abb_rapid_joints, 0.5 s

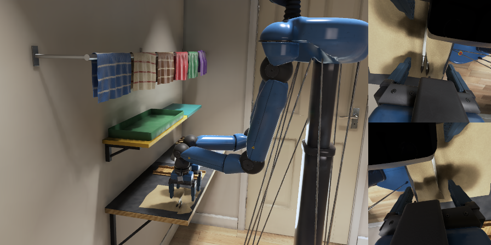R joints -25 8 86 5 -90 -64, 448 -23 806, 1 10 -99, 100 -2 1, 92. L joints -16 5 89 6 -92 -75, 450 84 805, 0 -11 -99, -100 2 0, 92. Torso joints 738. Base. Camera 106 1441 1468, 24 -95 -22, -97 -25 2
T_ROB_R: MoveAbsJ [-24.9,7.5,85.8,5.0,-90.3,-63.9], vmax, fine, tool0;
T_ROB_R: g_MoveTo 92.1;
T_ROB_L: MoveAbsJ [-16.2,4.8,89.0,5.9,-92.3,-74.8], vmax, fine, tool0;
T_ROB_L: g_MoveTo 91.8;
Set_torso [737.6];
Set_base [0.0,0.0,0.0];

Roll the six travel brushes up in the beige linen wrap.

T_ROB_R: MoveAbsJ [-24.9,7.9,80.6,5.0,-85.5,-64.3], vmax, fine, tool0;
T_ROB_L: MoveAbsJ [-16.2,5.1,84.1,5.9,-87.6,-75.3], vmax, fine, tool0;
